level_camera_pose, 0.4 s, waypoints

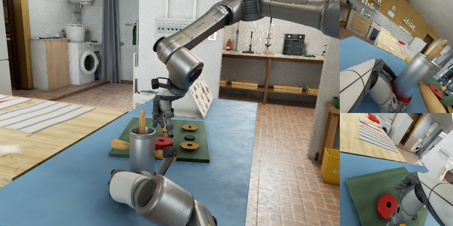R -12 304 898, 0 100 0, -40 0 92, 74, tips 10 -1 135, 21 103 137, 4 76 130, -11 43 71. L -60 355 661, 22 39 90, 97 -4 -22, 45, tips 12 -8 134, 16 -91 136, 7 -48 67, -11 -47 60. Base. Camera 381, 1 27 96, 100 -4 0
R497576474500600500460500592074t500500500i500500500m500500500r500500500 L485589415522539590597496478045t500500500i500500500m500500500r500500500 B500500500

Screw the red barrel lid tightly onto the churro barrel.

R497576474500600500460500592104t499492498i504510498m503533505r500500499 L485589415522539590597496478030t501477498i501522497r500501500
